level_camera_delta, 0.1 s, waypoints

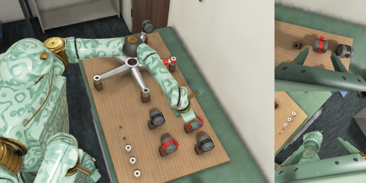R -184 883 325, 0 100 0, -20 0 -98, 110. L 234 1061 668, 39 91 14, 32 1 -95, 73. Base. Camera 1189, 1 80 61, 100 -1 0

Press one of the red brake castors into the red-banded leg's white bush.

R500500500 L506519503
